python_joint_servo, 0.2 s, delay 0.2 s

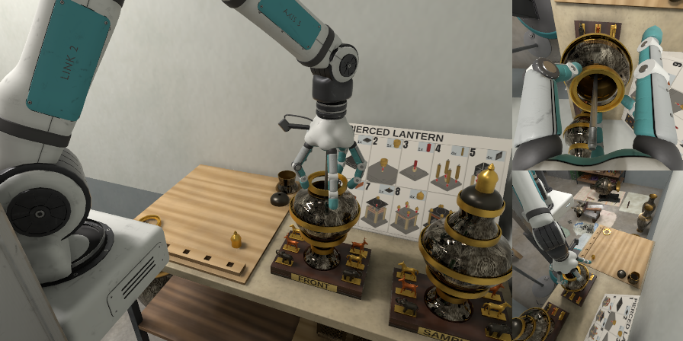R joints 37 22 105 0 53 16, 472 -313 252, 0 0 -100, 60 -80 0, 85, tips 0 -50 146, 95 -31 143, 29 40 146, -30 42 146, -97 -31 142. Torso joints 760. Base. Camera -187 -435 641, 80 36 -48, 38 -92 -5
arm.servo_j([0.649, 0.392, 1.828, -0.004, 0.923, 0.282])
arm.gripper.move(0.085)
arm.move_thumb(0.000, -0.050, 0.146)
arm.move_index(0.095, -0.031, 0.143)
arm.move_middle(0.029, 0.040, 0.146)
arm.move_ring(-0.030, 0.042, 0.146)
arm.move_little(-0.097, -0.031, 0.142)
torso.move(0.760)
base.move(0.000, 0.000, 0.000)

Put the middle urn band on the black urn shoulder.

arm.servo_j([0.650, 0.404, 1.844, -0.004, 0.896, 0.282])
arm.gripper.move(0.070)
arm.move_thumb(0.000, -0.044, 0.145)
arm.move_index(0.099, -0.032, 0.140)
arm.move_middle(0.026, 0.036, 0.145)
arm.move_ring(-0.025, 0.036, 0.145)
